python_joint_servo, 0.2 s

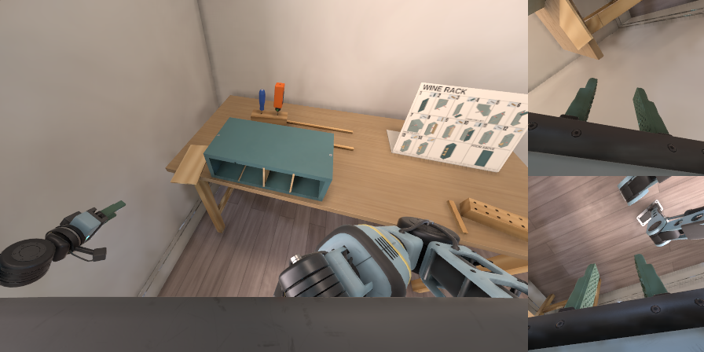R joints 74 19 -83 143 60 -114 50, 208 -61 105, -1 1 -100, -91 42 1, 50. L joints 56 92 -77 116 140 24 -11, 454 473 78, 86 -8 -51, -29 73 -61, 50. Torso joints 430. Base. Head 0 50. Camera 178 0 576, 64 0 -77, 0 -100 0
right.servo_j([1.285, 0.331, -1.447, 2.501, 1.043, -1.998, 0.876])
right.gripper.move(0.050)
left.servo_j([0.971, 1.609, -1.349, 2.021, 2.452, 0.420, -0.196])
left.gripper.move(0.050)
torso.move(0.430)
base.move(0.000, 0.000, 0.000)
head.move(0.001, 0.872)

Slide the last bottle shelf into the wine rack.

right.servo_j([1.289, 0.328, -1.444, 2.504, 1.049, -2.002, 0.882])
left.servo_j([0.942, 1.476, -1.243, 2.008, 2.359, 0.518, 0.013])
torso.move(0.429)
